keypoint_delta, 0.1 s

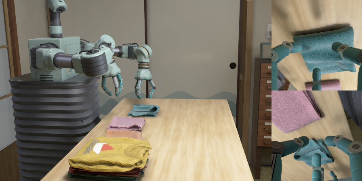R -108 325 1558, 16 98 11, -35 -5 94, 34, tips 0 -25 147, 22 13 147, -22 13 147. L 28 392 1766, -5 99 -15, 99 6 10, 62, tips 0 39 146, 33 -19 146, -34 -19 146. Base. Camera 1290, -1 20 98, 100 3 0

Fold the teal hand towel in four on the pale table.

R500500500502500496498500504t500500500i501500501m500500500 L493510476509499514500503516t500500500i500500500m500500500 B500500500
